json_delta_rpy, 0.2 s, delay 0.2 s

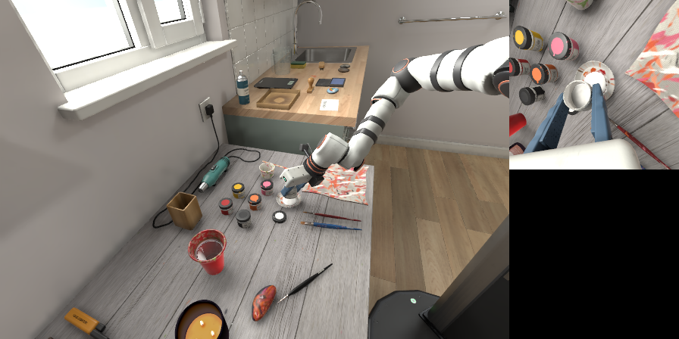R 327 -489 807, 31 -36 -88, -95 -19 -25, 42. Camera 632 22 1345, -25 -76 -60, -92 38 -9

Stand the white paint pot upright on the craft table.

{"arm": {"position": {"x": -0.1, "y": -0.9, "z": 0.6}, "rotation": {"roll": -0.2, "pitch": 0.4, "yaw": 0.4}, "grip": 0.38}}
